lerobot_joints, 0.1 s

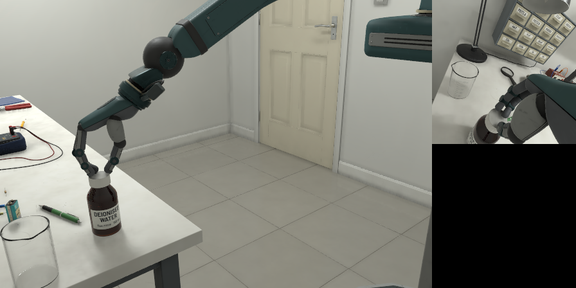R joints -73 83 38 15 19, 270 770 130, -15 19 -97, 53 84 8, 11, tips 5 34 121, 24 62 124, 7 59 122. Torso joints 784. Camera -405 991 417, 76 -55 -34, -60 -80 -4
{"j1.pos": -73.0, "j2.pos": 83.4, "j3.pos": 38.3, "j4.pos": 15.2, "j5.pos": 19.1, "grip.pos": 12, "thumb_x.pos": 5.4, "thumb_y.pos": 34.2, "thumb_z.pos": 121.1, "index_x.pos": 23.6, "index_y.pos": 62.1, "index_z.pos": 124.5, "middle_x.pos": 6.5, "middle_y.pos": 58.7, "middle_z.pos": 121.9, "t1.pos": 784.0}

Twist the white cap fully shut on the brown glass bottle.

{"j1.pos": -73.2, "j2.pos": 89.0, "j3.pos": 31.8, "j4.pos": 17.1, "j5.pos": 20.4, "grip.pos": 8, "thumb_x.pos": 15.5, "thumb_y.pos": 38.0, "thumb_z.pos": 122.0, "index_x.pos": 23.5, "index_y.pos": 61.4, "index_z.pos": 124.8, "middle_x.pos": 6.1, "middle_y.pos": 60.2, "middle_z.pos": 124.4, "t1.pos": 782.3}
